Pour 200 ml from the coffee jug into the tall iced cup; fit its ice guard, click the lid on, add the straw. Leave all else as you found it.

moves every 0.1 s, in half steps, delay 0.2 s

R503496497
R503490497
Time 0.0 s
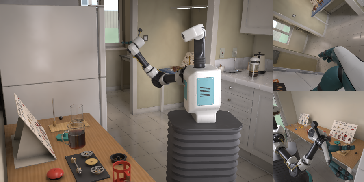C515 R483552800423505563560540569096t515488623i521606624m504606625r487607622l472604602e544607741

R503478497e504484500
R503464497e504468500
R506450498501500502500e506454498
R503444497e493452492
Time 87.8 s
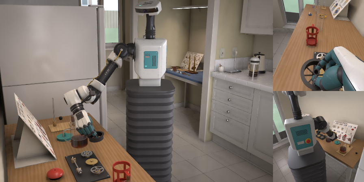C515 R445635563550586505512499401005t515534624i515561626m507545565r490542558l478541552e425609663

R425452511502510488500
R441462509501508491500
R457472506500506496500
R480484504501504497500
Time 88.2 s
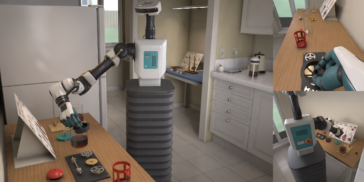C515 R428626565557582502504500400005t515534624i515561626m507545565r490542558l478541552e413597667

R494492502
R503496501
hold
hold
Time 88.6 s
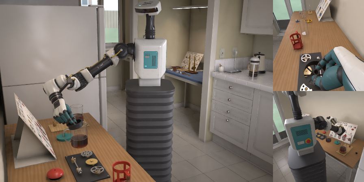C515 R424623565559581501501500400005t515534624i515561626m507545565r490542558l478541552e411595667

B500501498
B502503492
B504508484
B507512474
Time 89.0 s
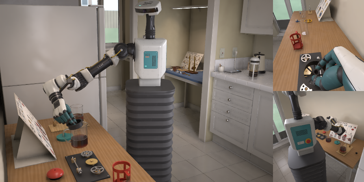C515 R423623565559581501501500400005t515534624i515561626m507545565r490542558l478541552e412595668

B509516465
B511520457
B513524450
B515527442
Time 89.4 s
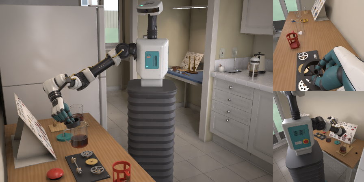C515 R419623571559581496492500400005t515534624i515561626m507545565r490542558l478541552e416595675

B517529436
Rt500506499 B519532430
B521535424
B522536421
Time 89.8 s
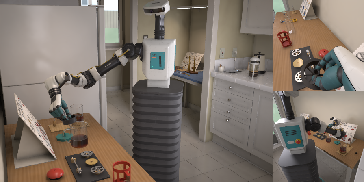C515 R411623585557581486475500403005t515533624i515561626m507545565r490542558l478541552e427595688

B522537419
B523538416
B523538416
B523538416
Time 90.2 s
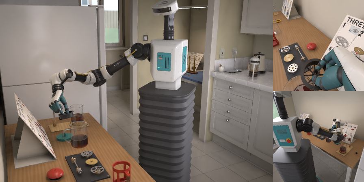C515 R404623604552581473453500412005t515533625i515561626m507545565r490542558l478541552e444595701

B523538417
B522537419
B521535421
B520533425
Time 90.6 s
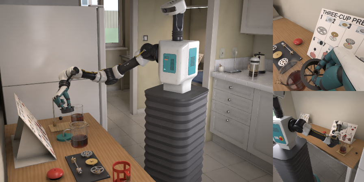C515 R402623626544581461433500426005t515533625i515561626m507545565r490542558l478541552e464595710

B519531432
B517529438
B515526444
B513523451
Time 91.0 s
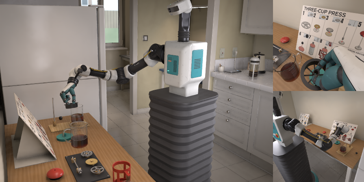C515 R404623644535581452419500442005t515533625i515561626m507545565r490542558l478541552e482595713

B511519459
B508515467
B506511475
B504507485
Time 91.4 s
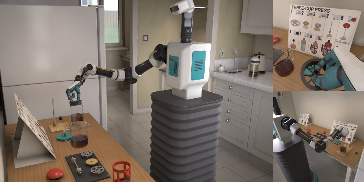C515 R408623656528581448412500453005t515533625i515561626m507545565r490542558l478541552e494595714

B502503494
hold
hold
R498498516
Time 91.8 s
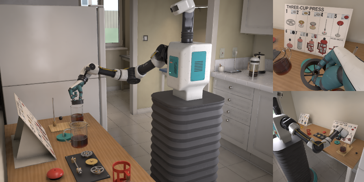C515 R409623659526581447410500457005t515533625i515561626m507545565r490542558l478541552e496595713

R493502535
R487504553
R483506561
R481506561
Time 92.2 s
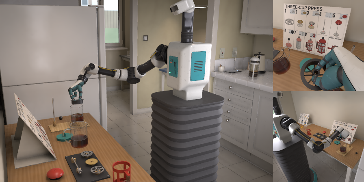C515 R408624664526581447410501457005t515533625i515561626m507545565r490542558l478541552e496593715

R483506561
R488504550
R491502538
R497498519t501507498
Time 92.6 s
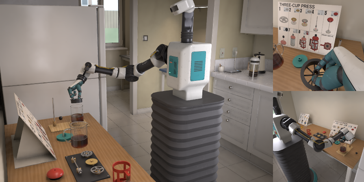C515 R404626676526581447410500457005t515533625i515561626m507545565r490542558l478541552e493590714

hold
hold
hold
R504508499498500501500
